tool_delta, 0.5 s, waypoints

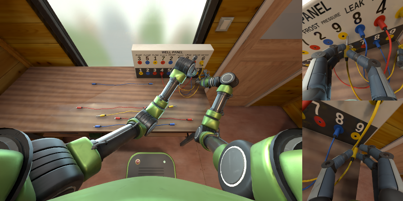R 378 561 581, -1 54 84, 89 -38 25, 9, tips 0 -7 146, 12 24 147, -12 14 147. L 224 466 583, -1 54 84, 89 38 -24, 1, tips 0 -6 139, 12 -24 146, -12 -24 150. Base. Head 0 56. Camera 638, 0 83 55, 100 0 0

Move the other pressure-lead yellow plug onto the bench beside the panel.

R499498510500500500491t500510495i500500500m500480491 L500501504499500500499t500485490i500500500m500533487 B500500500
